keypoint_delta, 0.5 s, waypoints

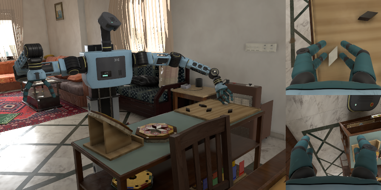R -515 280 1199, 0 100 0, 89 0 46, 112, tips 19 -66 131, 19 66 131, -19 66 131, -19 -66 131. L 575 481 1716, 32 80 -51, -85 0 -53, 34, tips 19 25 131, 19 -25 131, -19 -25 131, -19 25 131. Base. Camera 1342, -1 24 97, 100 4 0

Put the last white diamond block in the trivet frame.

R500500500t500500500i500500500m500500500r500500500 L500506500505500503497500499t500500500i500500500m500500500r500500500 B500500500
